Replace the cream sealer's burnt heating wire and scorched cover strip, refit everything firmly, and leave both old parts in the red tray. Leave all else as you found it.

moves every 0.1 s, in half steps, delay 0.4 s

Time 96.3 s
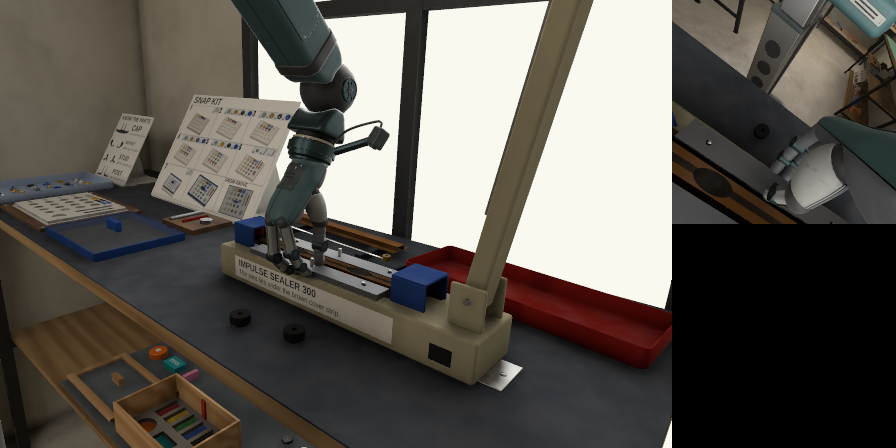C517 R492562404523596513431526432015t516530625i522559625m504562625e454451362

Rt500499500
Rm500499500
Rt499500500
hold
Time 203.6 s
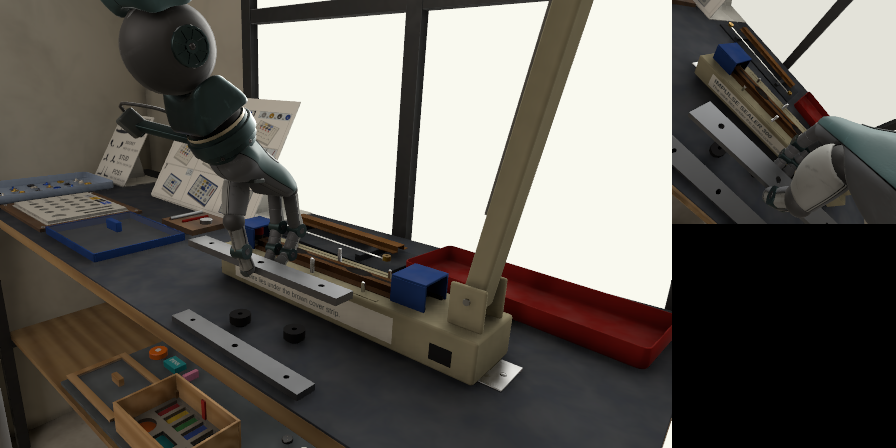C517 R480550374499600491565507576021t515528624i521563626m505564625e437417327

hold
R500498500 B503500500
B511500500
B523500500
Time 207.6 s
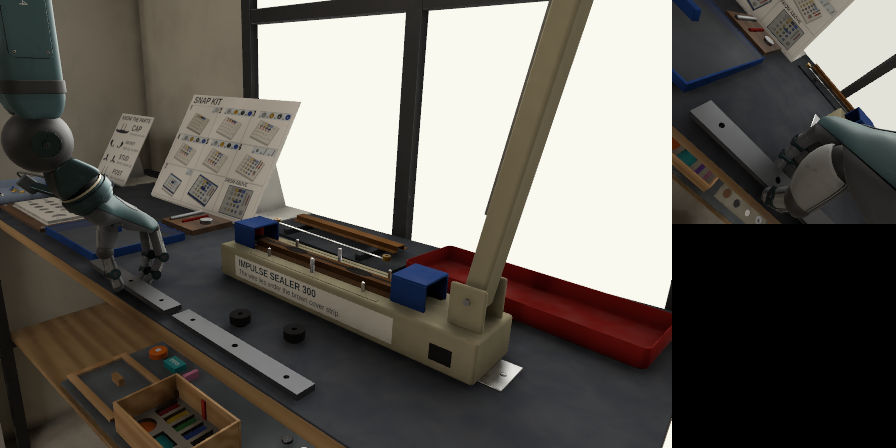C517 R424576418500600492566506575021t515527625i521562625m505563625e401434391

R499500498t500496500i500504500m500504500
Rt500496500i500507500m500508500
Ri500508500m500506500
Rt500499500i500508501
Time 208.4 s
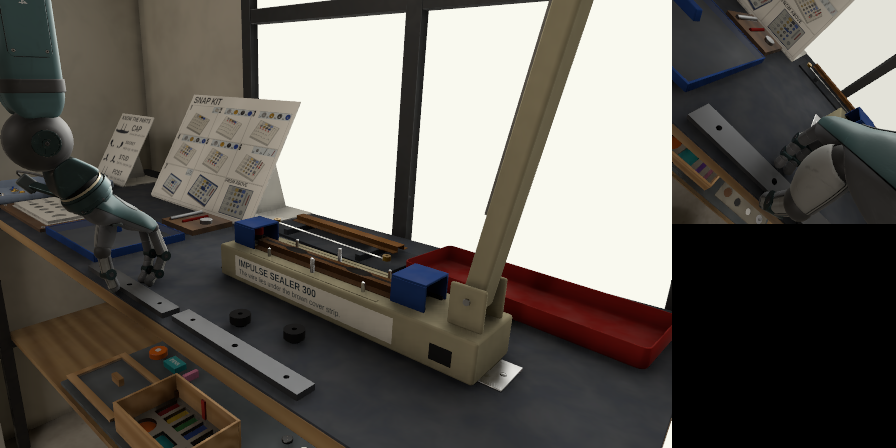C517 R424576418499600491566507575033t515521625i521569625m505571625e401434391

R500436500i500498500
R500420500i500496500
R499410503
R499412510500498500500
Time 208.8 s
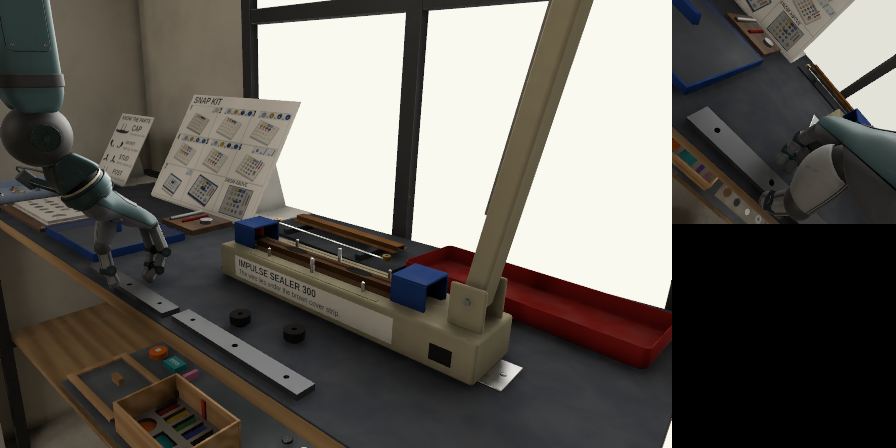C517 R424573418499600491566507575035t515522625i521575626m505571625e400433390

R496432538500492500500
R492456572503488501500
R490480595503486501500
R488494603504484500500
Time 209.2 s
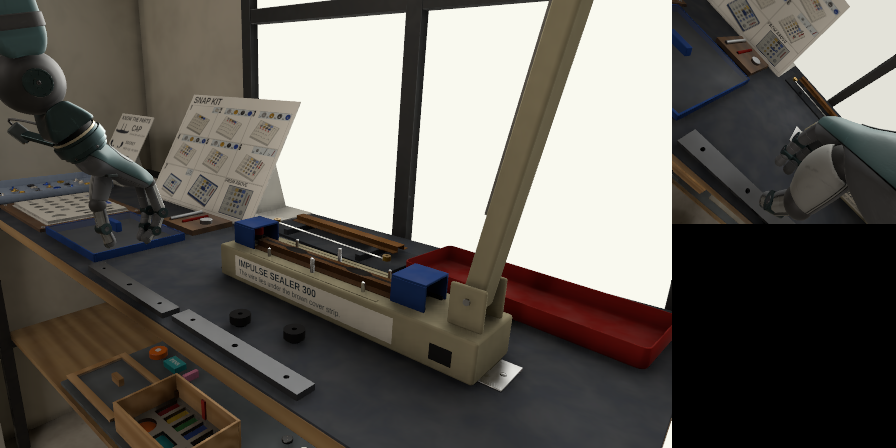C517 R424556418500600492566507575034t515522625i521571626m505571625e388421379

R487500606504486500500
R485500607506488501500
R484500608506488501500
R484500605507488500500
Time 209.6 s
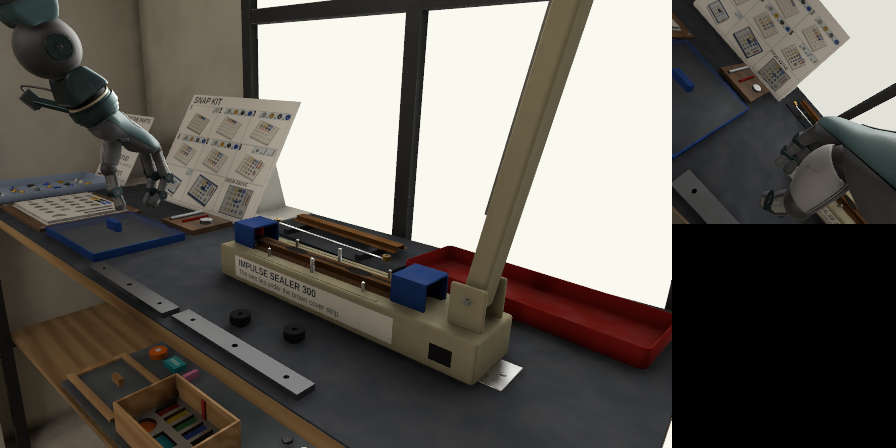C517 R423548433500600493558506581033t515522625i521571626m505571625e381417376

R485500602507490500500
R486502592506492501500
R489502571
R491500549504496500500
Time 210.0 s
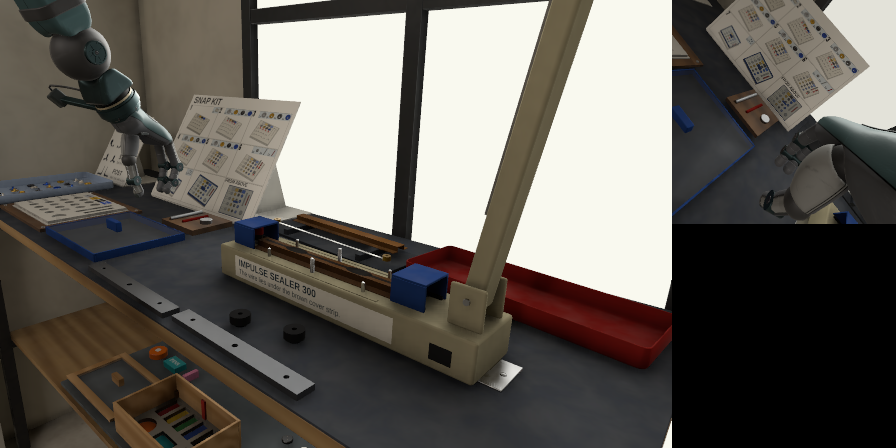C517 R421548456500600496550503586033t515522625i521571626m505571625e382422386

R495500525
R497500509
hold
hold
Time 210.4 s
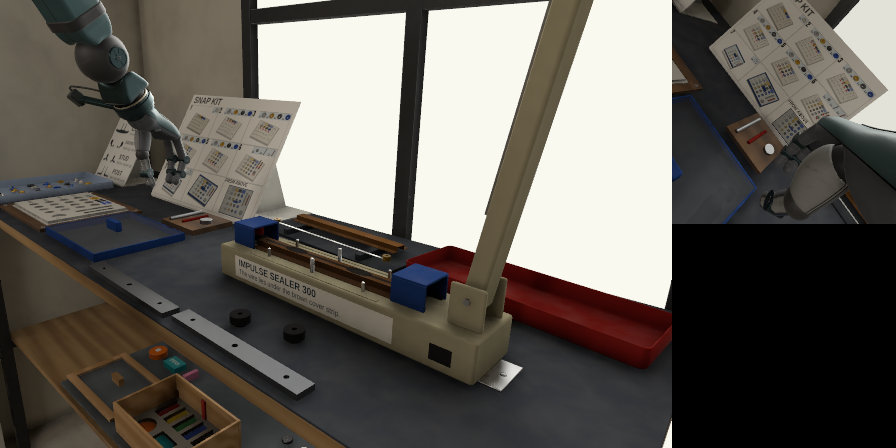C517 R418548473500600499546501589033t515522625i521571626m505571625e382427395

hold
B494500500
B482500500
B469500500
B457500499
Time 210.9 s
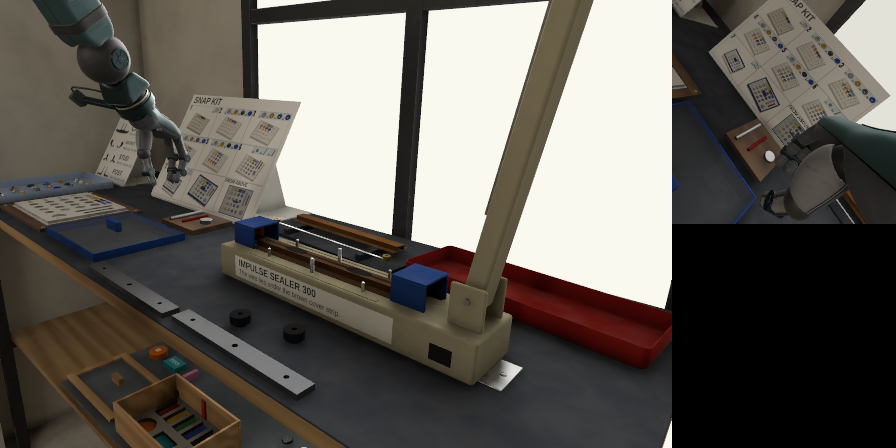C517 R418548475500600500545500589033t515522625i521571626m505571625e382428397

B448500499
B441500500
B436500500
B434500499
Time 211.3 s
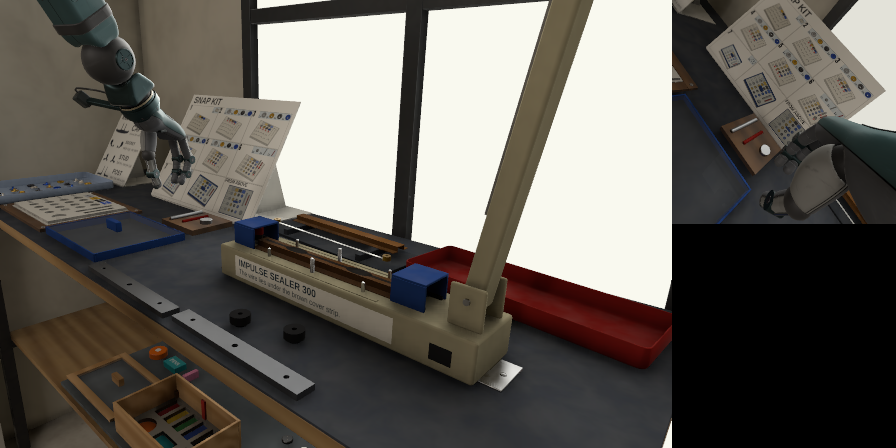C517 R423548471500600500545500589033t515522625i521571626m505571625e387428392

B435500499
B439500500
B446500500
B455500499
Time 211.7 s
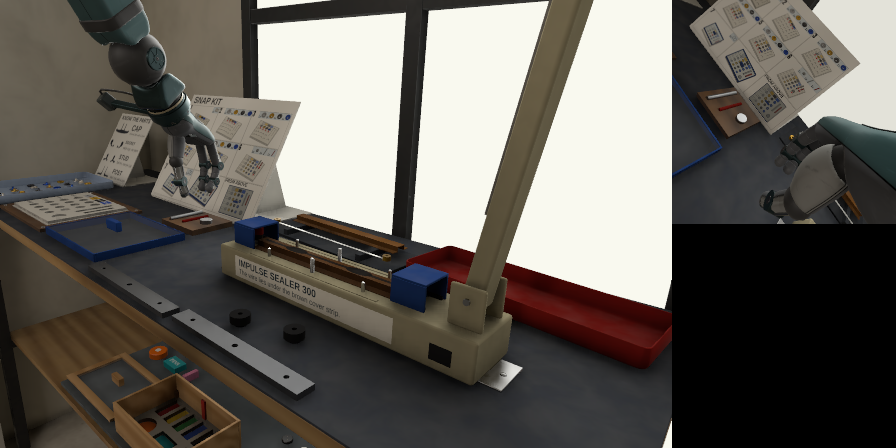C517 R438548457500600500545500589033t515522625i521571626m505571625e406428376

B465500499
B478500500
B491500499
B498500492
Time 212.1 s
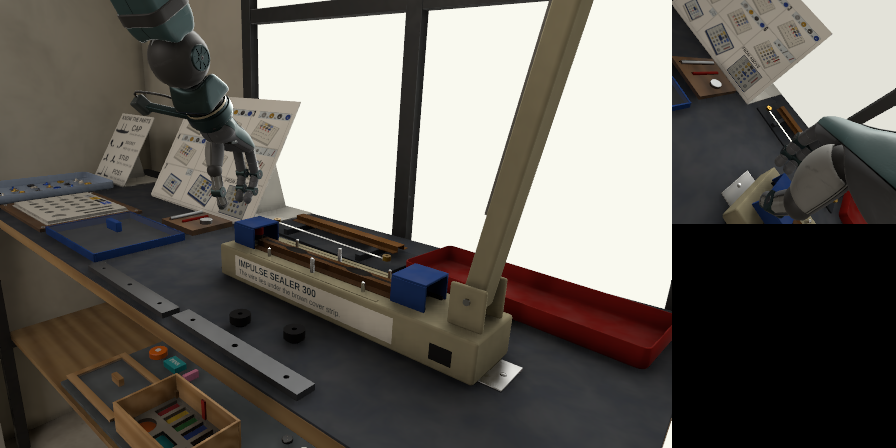C517 R461548437500600500545500589033t515522625i521571626m505571625e425428359

B501500477
R503500498 B501500460
B500500446
R502500499 B500500437
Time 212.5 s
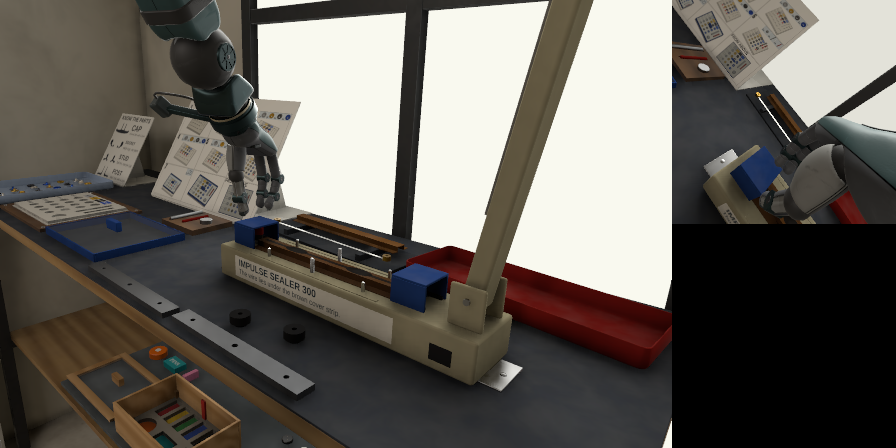C517 R469548430500600500546500589033t515522625i521571626m505571625e433428352

B500500431
B500500428
B500500431
B500500439
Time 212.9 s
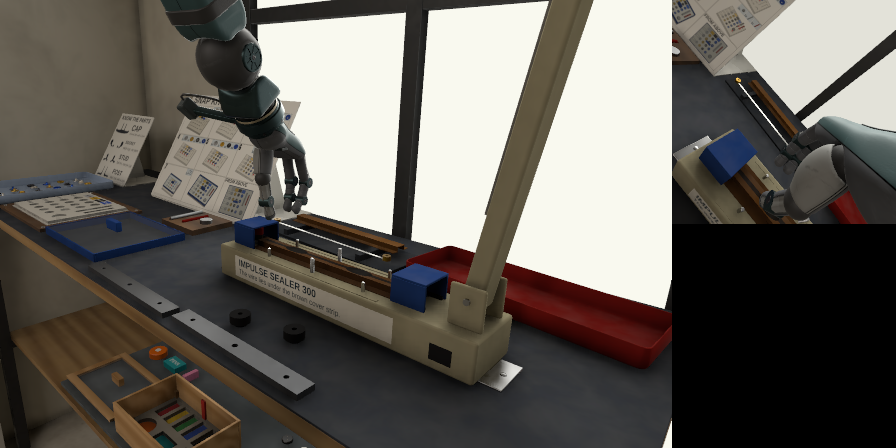C517 R483548424500600500555500584033t515522625i521571626m505571625e439428350

B500500450
B500500464
R500500500 B500500480
R498500501
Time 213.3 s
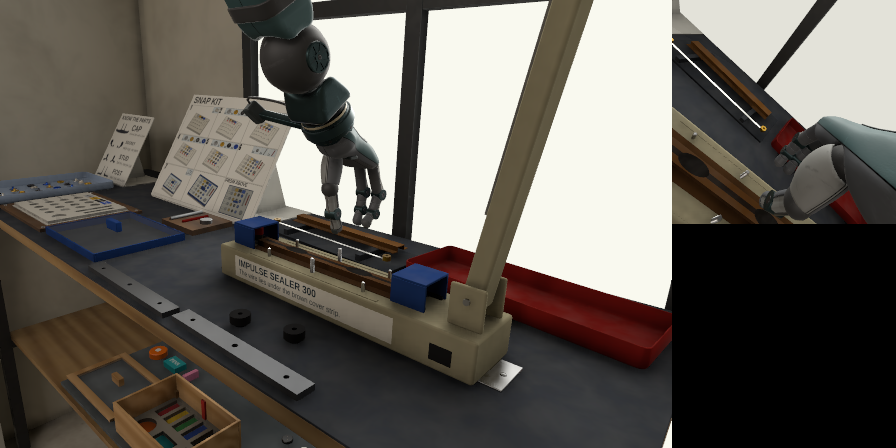C517 R508548408500600500571500571033t515522625i521571626m505571625e450428345

R498500501
hold
hold
hold
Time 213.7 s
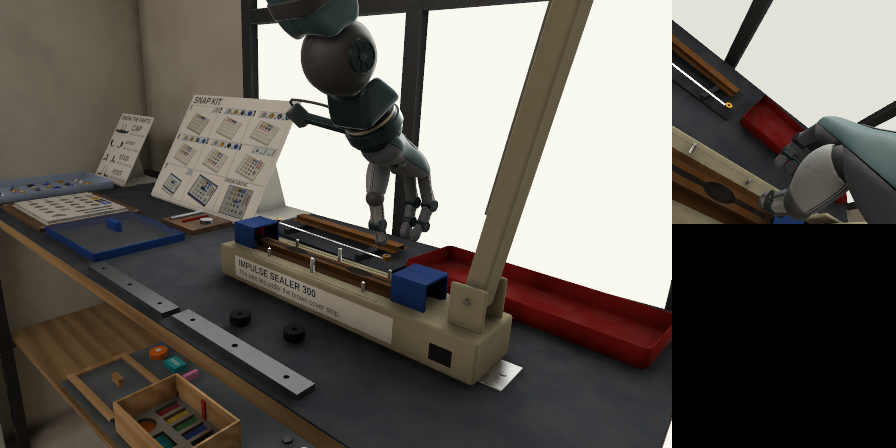C517 R520548398500600500578500562033t515522625i521571626m505571625e455428342

Rt500499500i500502500m500499500
Rt499492501i499510502m500491494
Rt499480501i497523501m500480479
Rt500471499i495529498m501474460
Rt500473497i495524496m502482461
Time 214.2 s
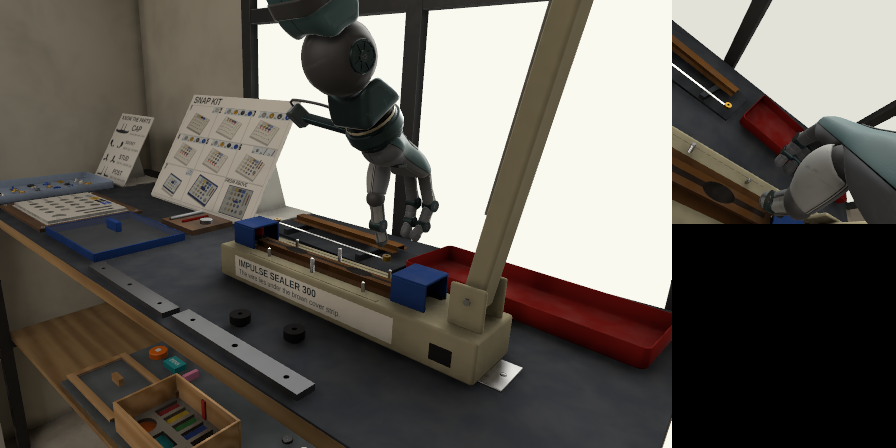C517 R520548398500600500578500562033t515522625i521571626m505571625e455428342

Rm501493475
Rt500492498m500500487
Rm500500493
hold
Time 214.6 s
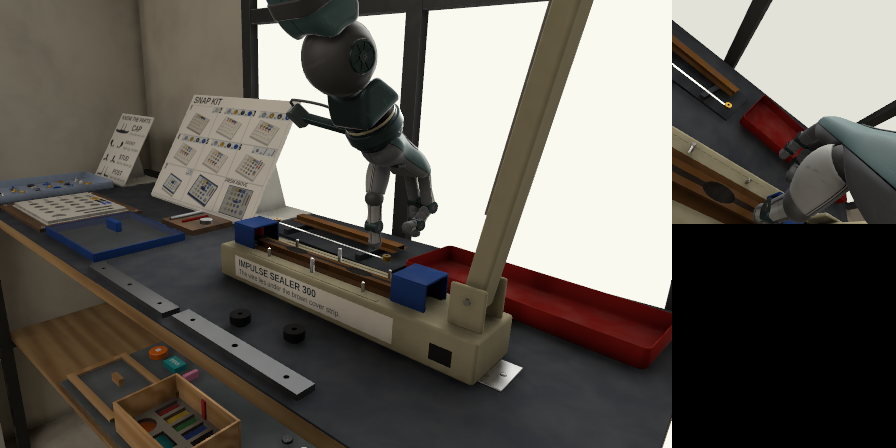C517 R520548398500600500578500562051t515505626i518592627m505550604e455428342

hold
R505500492498496497500t500516502i500483502
R508502483494492494500
R512504471490488492500t500514501
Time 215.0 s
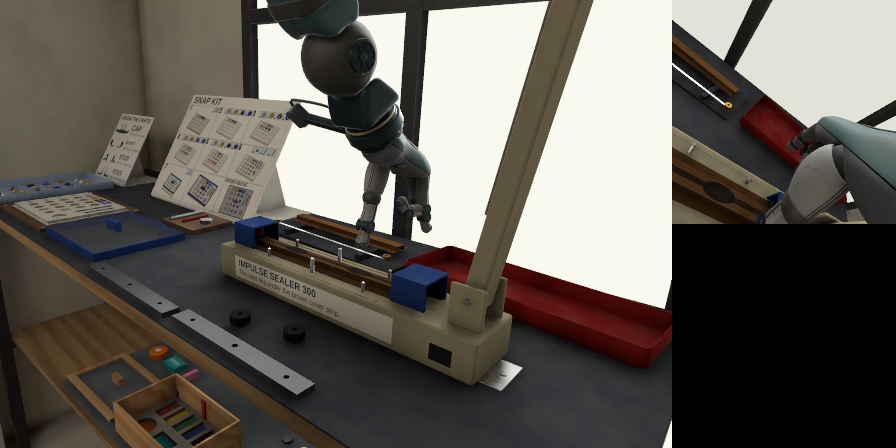C517 R520548398500600500578500563072t515488623i515605624m506544576e455428342

R515504464488484489500t500501500i500499500
R517504460487482487500t500506500i500494500m500500498
R516504461487484487500t500501500i500499500m500501500
R512508471489488490500t500508500i500493500m500500499
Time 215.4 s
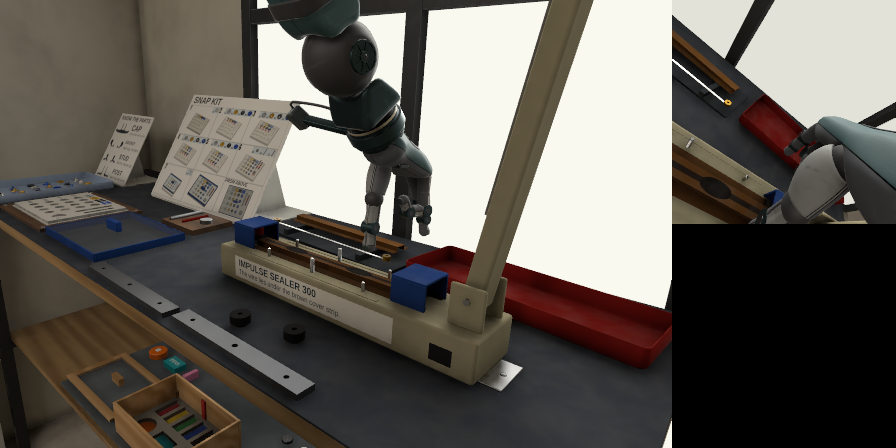C517 R521548396503600498576499565053t515499625i515592626m506543574e456428341

R508512483494492494500t500500499i500502499m500500501
Rt500503500i500496500
R501504497t500497500i500504500
Rt500498500
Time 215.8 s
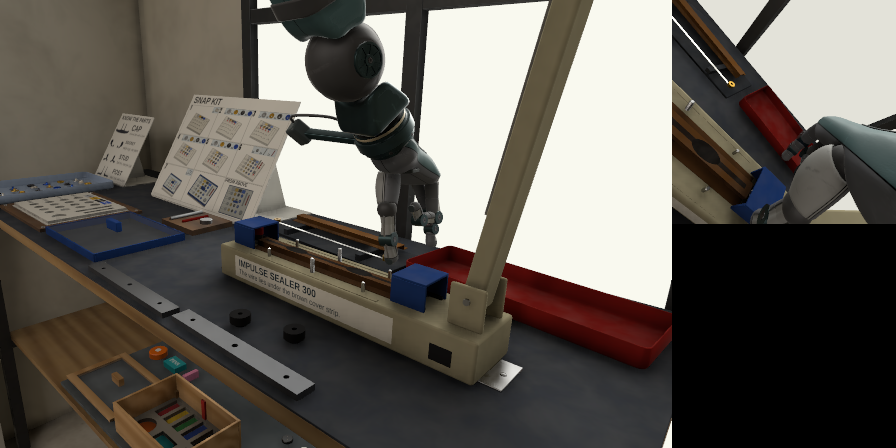C517 R525549388512599490568499573044t515505625i515586626m506543573e457428339

hold
R502502499
R503512498500500500500
R506524498
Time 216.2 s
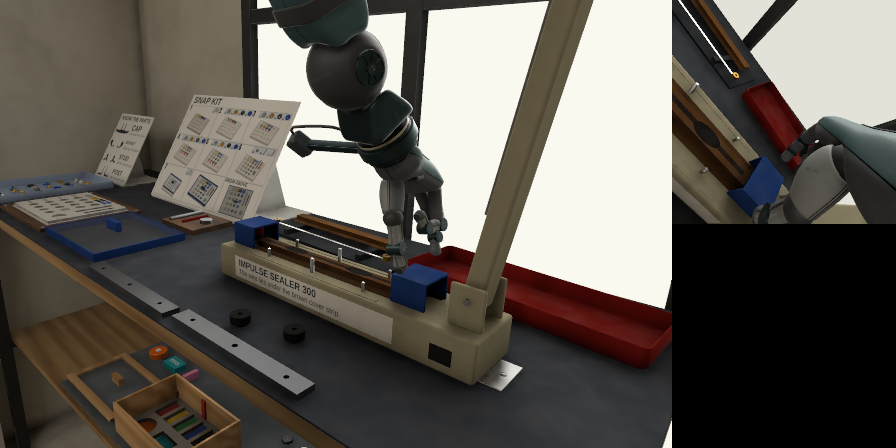C517 R526551386515598487566500575042t515507625i515585626m506543574e458428339

R506530498
R503530498500500500500
R501526497
R500520500
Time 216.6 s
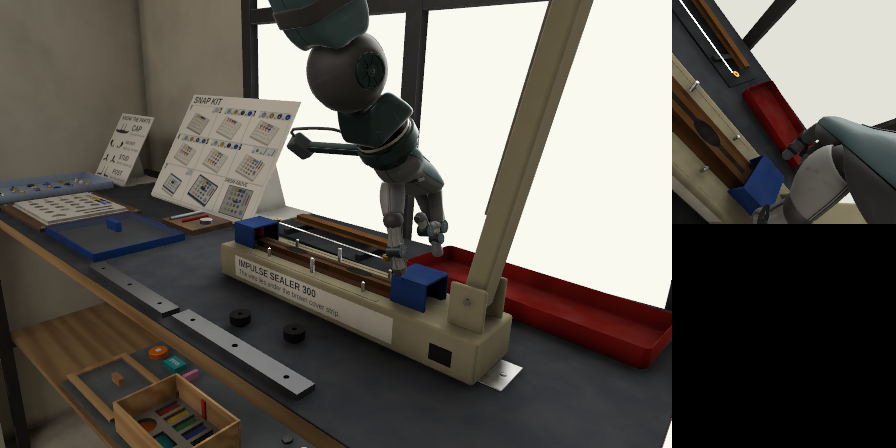C517 R526551386515598487566500575045t515505625i515588626m506543574e458429339

R500512500
hold
hold
Rt500504500i500496500
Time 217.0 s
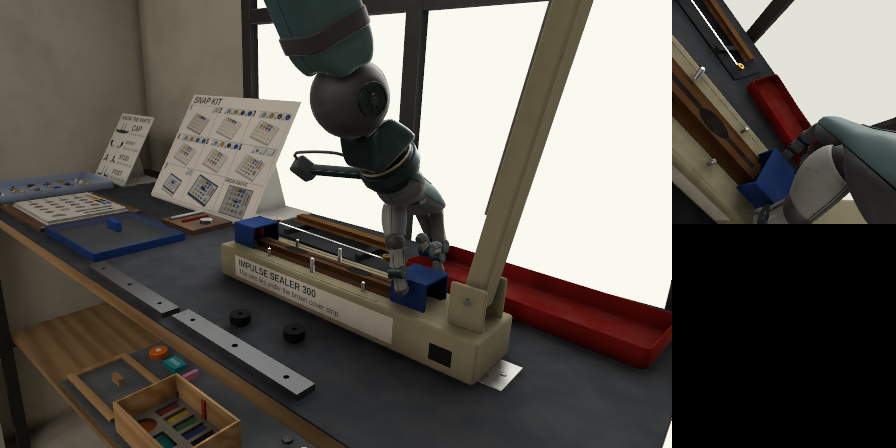C517 R527558385515598487566500575045t515505625i515588626m506543574e462433341

hold
hold
Rt500503500i500496500
Rt500503500i500496500
Rt500503500i500496500
